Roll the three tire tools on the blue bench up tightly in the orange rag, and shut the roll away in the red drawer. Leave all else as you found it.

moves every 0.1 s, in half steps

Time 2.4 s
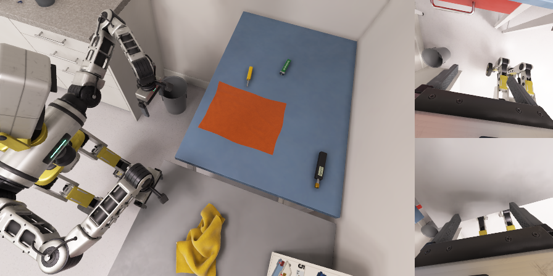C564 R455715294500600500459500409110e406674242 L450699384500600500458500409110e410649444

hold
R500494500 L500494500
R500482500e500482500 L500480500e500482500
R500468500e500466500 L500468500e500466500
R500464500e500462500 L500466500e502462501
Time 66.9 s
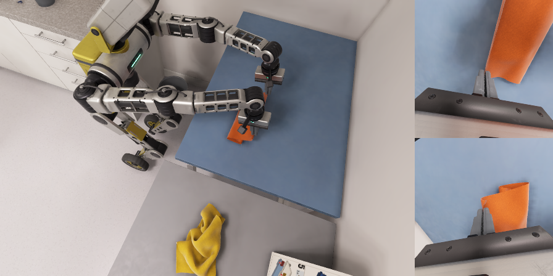C564 R556700351522597491409524535002e472656359 L576700402522597491409523535002e506657450

R509552496e507530515 L508552499500500498500
R504554499e502526487 L500552502
R498548500e496516452 L496548503
R494542501e488516445 L492542501
R494526501e494510468 L494524503
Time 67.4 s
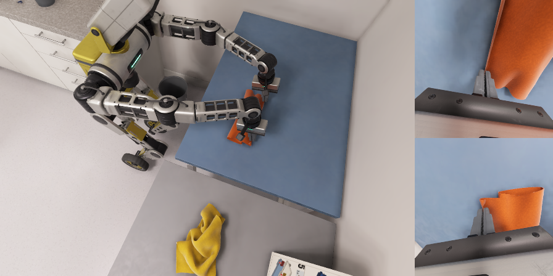C564 R556712351523597491409524535002e472663354 L575712403523597491410524535002e509664455

R498508500500500500514 L498508502500500500514
hold
hold
hold
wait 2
R498480500 L500476500
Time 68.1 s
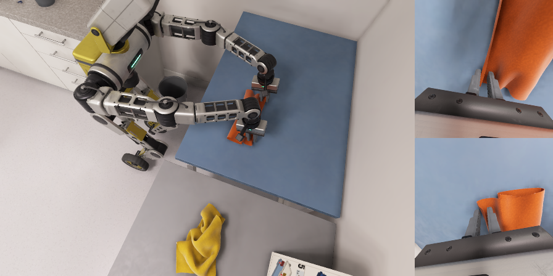C564 R556713351523597491410524535016e471663352 L575713403522597491410524535016e509664455

R498458500500500500504 L496452501e498466498
R489438498 L480434502e500458520
R477430498502500502530 L462432503500500498500
R458444493503500506500 L441458502499500496500
R441468490503498508500 L427488503497500496500
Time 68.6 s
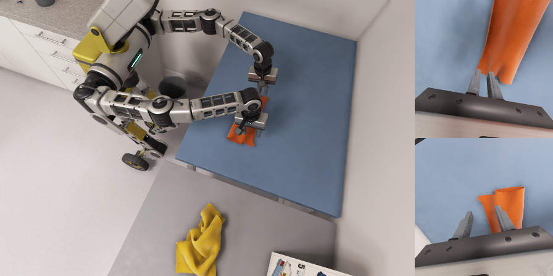C564 R552699350522597492409523535050e468655346 L569699403524597491410526535016e510656464

R428482486503498508527 L419502504497500496500
R416484486504498509500 L409504504497498496500e501492561
R419486488504500509515 L399506506497498496500e497490553
R433490490503500508500 L397506506499500496500e496492543
R456494492503498506500 L399506506499500496500e495490531
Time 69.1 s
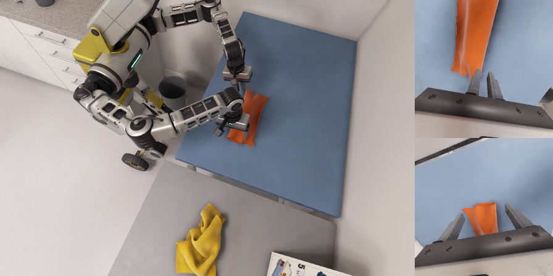C564 R531694346515599495407516535091e456651325 L542699404529595489411532534016e510654481

R479498496 L399506504
R496500501500500502500 L399506504498500498500
L401506503497500496500
L399506504499498496500
L399506504499498496500
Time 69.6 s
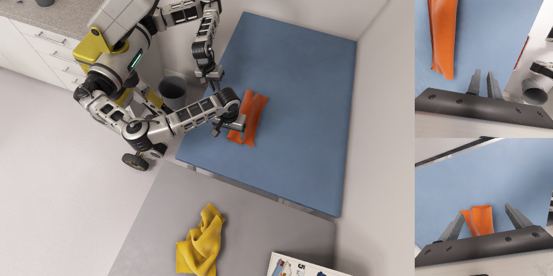C564 R528693346513599495407514534091e454651323 L514701406534593488413536533016e509652483

L399508504497500496500e498484478
L399510504497500496500e496478464
L409524500496500491508e499490449
L430548496492500479500e500504433
L456572494490500469516
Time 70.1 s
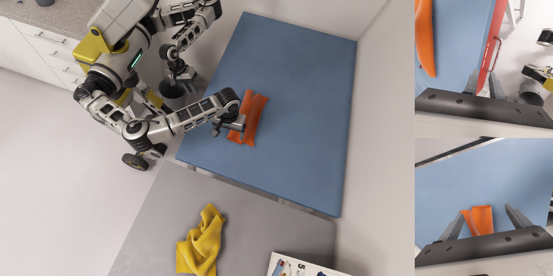C564 R528693346513599495407514534091e454651323 L491705406541590485416544531024e509649472

L482586489487500464500
L498592488485500462510
L502594489485500462500
L500584490486500466506
L498568490487500472500
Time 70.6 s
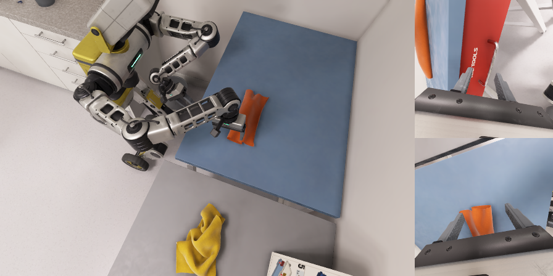C564 R528694346513599495407514534091e454651323 L487730403569568475437574524050e506664447

L499546494492500479500
L500522498496500491500
Le497498492
hold
hold
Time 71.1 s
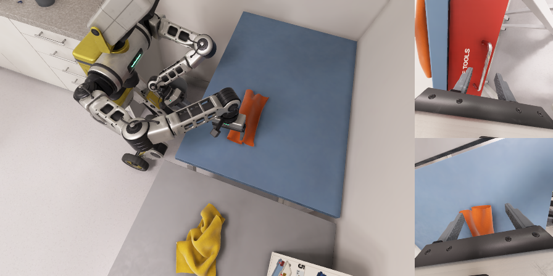C564 R528694346513599495407514534091e454651323 L487738402577557471446582519050e503670440

L509508496500500500495
L517516493502500500488
L519520493
L519520495500500500483
L519520495
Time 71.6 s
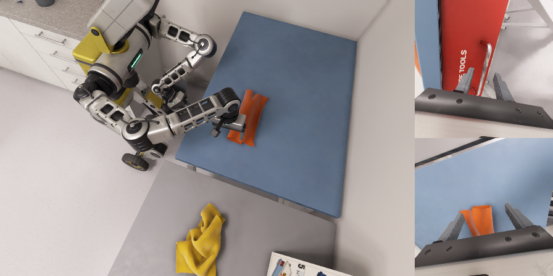C564 R528693346513599495407514534091e454651323 L491742401577557472446582520033e504671441

L519516493
L509510496
hold
L500500500
L500500500500500500467
